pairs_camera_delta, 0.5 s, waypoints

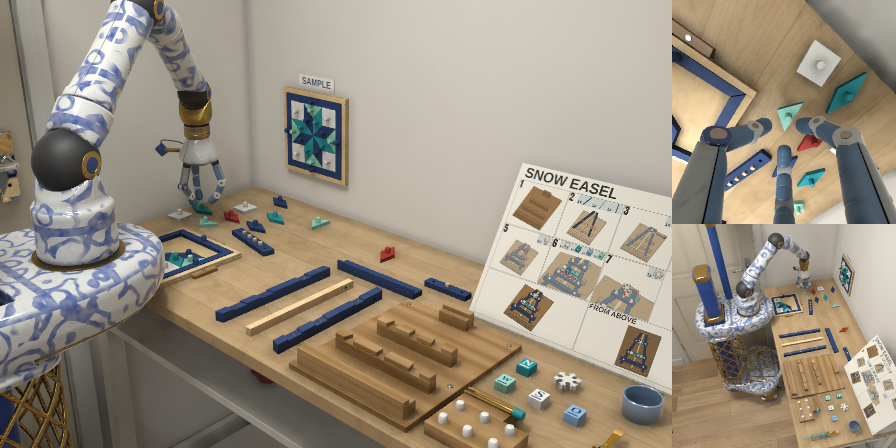R -320 -63 1820, 0 93 37, 61 -30 74, 32, tips 0 -24 146, 21 12 147, -20 12 146. Base. Camera 696, 0 -93 -37

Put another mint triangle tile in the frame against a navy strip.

position x=+4 y=+13 z=+11 rotation rx=+0.6 ry=-0.2 rz=-0.5 grip=-1 index index_x=+0 index_y=+0 index_z=+0 middle middle_x=+0 middle_y=+0 middle_z=+0 | base forward=+0 left=+0 turn_left=+0.0
